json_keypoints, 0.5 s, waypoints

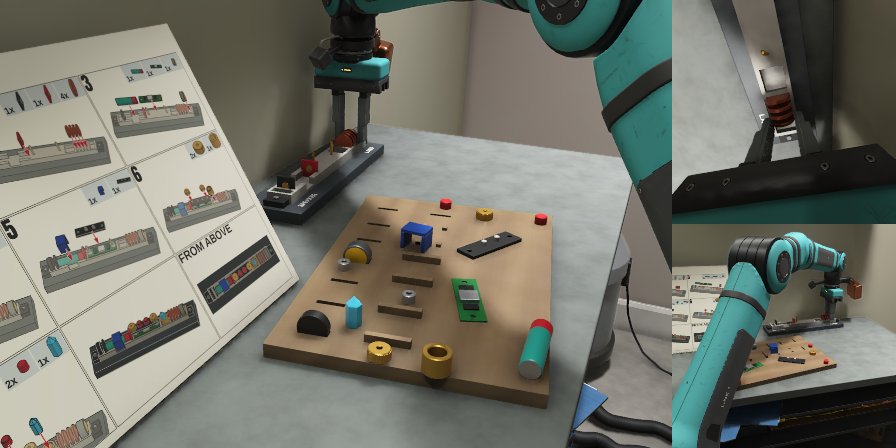R 891 -453 47, 0 0 -100, 95 30 0, 28. Camera 218 395 358, 58 -71 -40, -77 -64 1
{"arm": {"points": [891.5, -453.2, 167.2, 868.3, -460.4, 47.2, 914.4, -445.8, 47.1]}}

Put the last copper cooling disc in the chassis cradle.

{"arm": {"points": [891.2, -452.8, 165.2, 861.2, -462.7, 45.1, 921.5, -443.4, 45.2]}}
